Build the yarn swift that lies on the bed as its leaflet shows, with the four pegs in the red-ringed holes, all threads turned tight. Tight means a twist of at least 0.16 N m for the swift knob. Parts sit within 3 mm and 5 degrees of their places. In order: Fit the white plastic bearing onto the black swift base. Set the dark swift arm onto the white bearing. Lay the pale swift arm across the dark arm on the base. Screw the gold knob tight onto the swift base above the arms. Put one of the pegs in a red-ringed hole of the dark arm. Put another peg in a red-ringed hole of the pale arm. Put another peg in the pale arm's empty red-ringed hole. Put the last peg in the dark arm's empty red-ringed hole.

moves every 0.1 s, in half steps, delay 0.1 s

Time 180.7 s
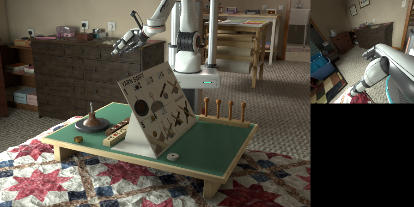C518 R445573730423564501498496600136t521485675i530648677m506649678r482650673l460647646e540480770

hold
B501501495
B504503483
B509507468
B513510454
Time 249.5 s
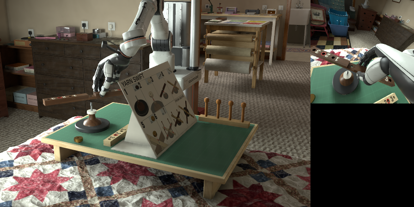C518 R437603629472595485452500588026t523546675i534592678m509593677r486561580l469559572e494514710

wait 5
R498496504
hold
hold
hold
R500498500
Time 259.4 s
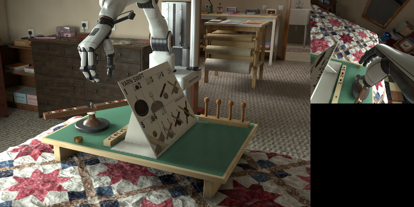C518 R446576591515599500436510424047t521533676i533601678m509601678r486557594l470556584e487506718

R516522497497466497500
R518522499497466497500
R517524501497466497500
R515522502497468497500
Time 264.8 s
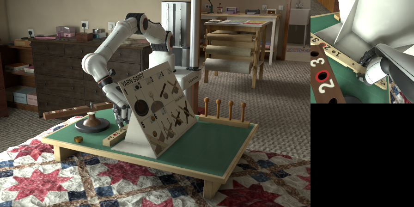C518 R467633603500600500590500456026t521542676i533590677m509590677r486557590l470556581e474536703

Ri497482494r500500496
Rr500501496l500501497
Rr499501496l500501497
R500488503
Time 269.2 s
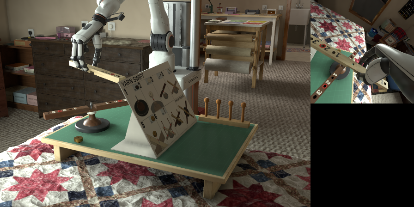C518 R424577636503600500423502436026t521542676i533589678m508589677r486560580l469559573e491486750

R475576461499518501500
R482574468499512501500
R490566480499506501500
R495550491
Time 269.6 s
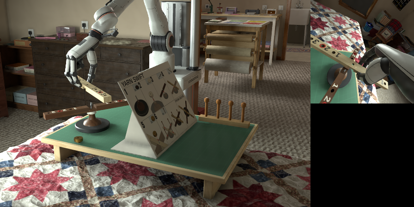C518 R419593627503600499415502448026t521542676i533589678m508589677r486560580l469559573e486493737

R497534497
R499522499
R500508500499502501500
hold
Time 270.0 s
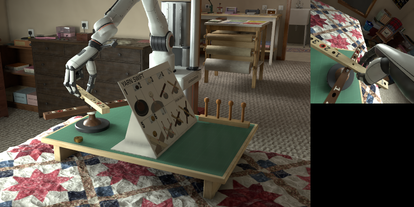C518 R419602625502600499414501448026t521542676i533589678m508589677r486560580l469559573e484496733

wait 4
R500498503
hold
hold
hold
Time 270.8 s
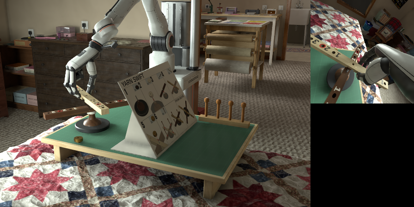C518 R419602625502600498414501449026t521542676i533589678m508589677r486560580l469559573e485496733

R503498503
R507500505499498501500t502534488i498482494m500484494r499502499
R508500506
R508500506
R508500506497500500500
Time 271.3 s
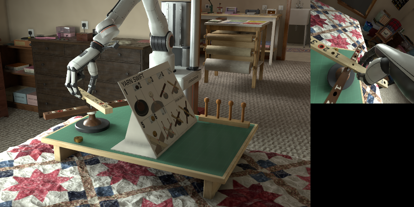C518 R420603626501600498414500448026t520542676i534589678m509590678r485561579l469560573e485495734

R510502508
R510500508
R508500506499498501500
R507502505
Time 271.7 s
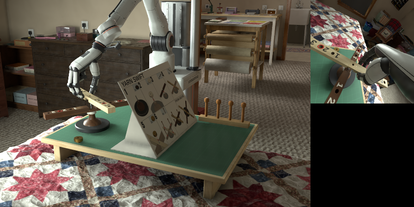C518 R422604627501600497414499448026t520542676i534589678m509590678r485561579l469560573e486494735

R504504504
R501506501t504534488
R501508501
R501506501
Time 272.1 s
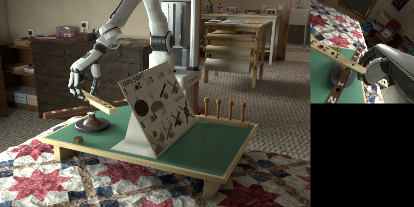C518 R422605627500600497415499448026t520542676i534589678m509590678r485561579l469560573e486494735

R500506503
R500508503
R500508503
R500506503
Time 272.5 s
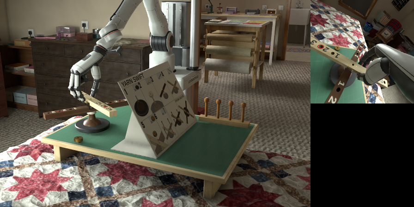C518 R422607627500600497415499448026t520542676i534589678m509590678r485561579l469560573e486495734

R500506503t505534488i497482494
R501508501
R501508501
R501506501
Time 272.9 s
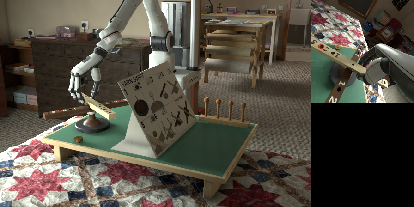C518 R422610627501600497415499448026t521542676i534589678m509590678r485561579l469560573e486495733

R500506503
R499506501
R499506501
R501504501
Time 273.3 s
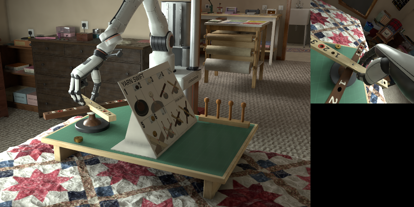C518 R422612627501600497415499448026t521542676i534589678m509590678r485561579l469560573e485496732

R501504501
R500506503
R500498503
hold
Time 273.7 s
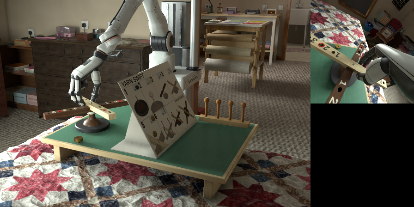C518 R422613627501600496415499448026t521542676i534589678m509590678r485561579l469560573e485496732

hold
hold
hold
Rt506534488
hold
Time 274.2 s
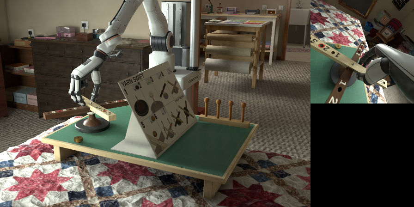C518 R422612627501600496415499448026t521542676i534589678m509590678r485561579l469560573e485496732

R501498501
R504498502501500501500
R503498503
R498498504
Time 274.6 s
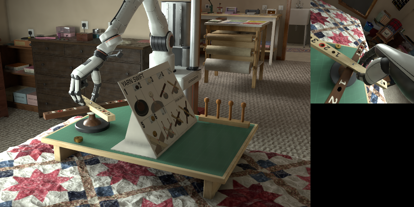C518 R423612627500600497415499448026t522542676i534589678m509589678r485561579l469560573e485496732

hold
R496498501
R496498498
hold
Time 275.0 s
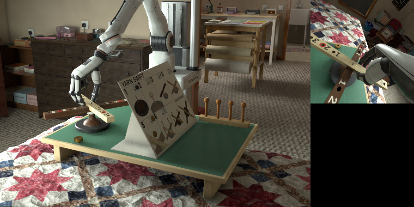C518 R422612628500600497415499448026t522542676i534589678m509589678r485561579l469560573e485496732

R500496497
R503496497
R504498499
R504498502
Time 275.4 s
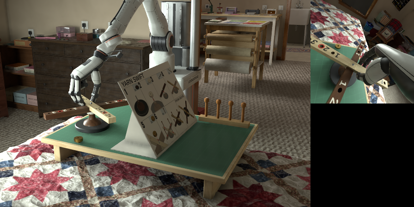C518 R422612627500600498415499448026t521542676i534589678m509589678r485561579l469560573e485496732

R506496503500500500500
R504496504
R500498503
R499502501
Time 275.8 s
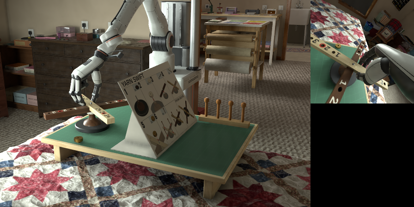C518 R423612627500600498415499448026t522542676i534589678m509589678r485561579l469560573e485496732

R499504501
R499506501
R499506501499500499500
R500506503
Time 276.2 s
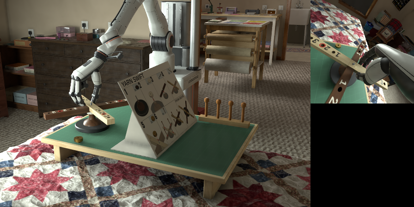C518 R422614627500600498415499448026t522542676i534589678m509589678r485561579l469560573e485497731

R500506503497500500500
R500508503497502500500
hold
R501498501500500500500
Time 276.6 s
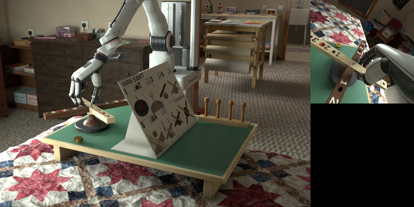C518 R422615627500600496415498448026t522542676i534589678m509589678r485561579l469560573e485497731

hold
hold
hold
hold
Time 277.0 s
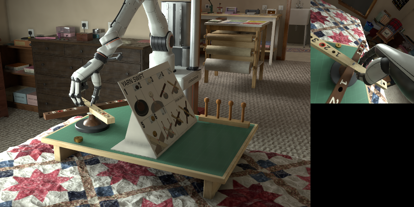C518 R422615627500600496415498448026t522542676i534589678m509589678r485561579l469560573e485497731

hold
Rt503529490i497484494m499487494
Rt501512497i499493498m500494498
Rt500499500i500501500m500501500
Rt500499500
Rt500499500i500502500m500502500
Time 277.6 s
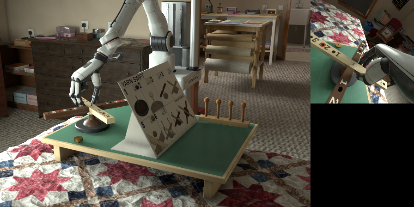C518 R422615627500600496415498448027t522541676i534590678m510590678r485561579l469560573e485497731

Rt500499500i500502500m500502500
Rt500496500i500505500m500505500r500500501l500500501
Rt500490500i500510500m500511500r500499502l500500504
Rr500497509l501497507
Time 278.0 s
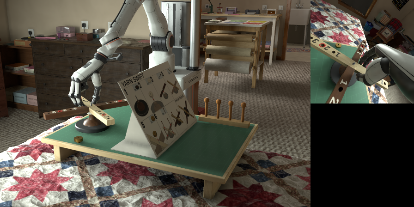C518 R422615627500600497415498448033t522539676i534593678m510593678r485561579l468560573e485497731

Rt500495500i500506500r500498505l502495506
Rr500498509l501497506
Ri500501500m499500500r500499507l501498504
Rl501501504
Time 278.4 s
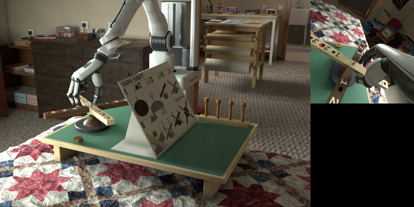C518 R422615627500600497415498448050t522530676i534602678m510602678r485558587l469555580e485497731

Rl501500502
R500496503r500500501l501501502
R500486503
R500472503
